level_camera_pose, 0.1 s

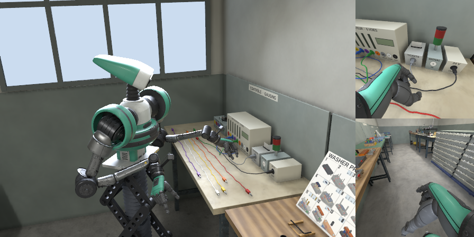R -60 759 1150, 55 80 -22, -37 1 -93, 72, tips 15 -12 123, 15 106 124, 6 43 74, -10 40 66, -22 39 60. L 299 753 1605, 40 80 -44, -71 -4 -70, 14, tips 15 -26 125, 15 -68 125, 6 -44 74, -10 -41 66, -21 -39 60. Base. Camera 850, -1 30 95, 100 5 0
R485690537555580478463501407072t500500500i500500500m500500500r500500500l500500500 L575688651540580456429496430014t500500500i500500500m500500500r500500500l500500500 B500500500

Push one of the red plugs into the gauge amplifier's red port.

R485690537556580478463501407071 L576689639533580450418497443014r500500499
